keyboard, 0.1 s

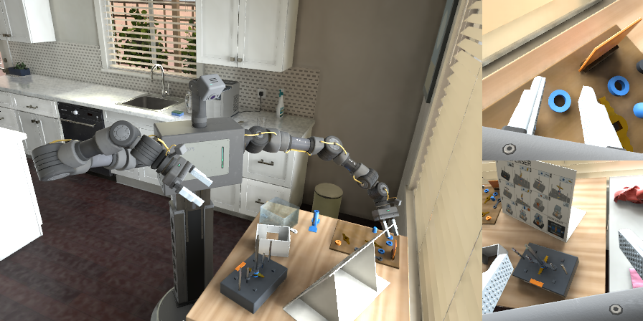R -94 526 900, 81 58 -11, -13 0 -99, 110. L 742 950 1293, 23 73 -64, -94 0 -33, 36. Base. Camera 1016, 2 42 91, 100 -4 0

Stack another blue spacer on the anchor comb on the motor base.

L> f11
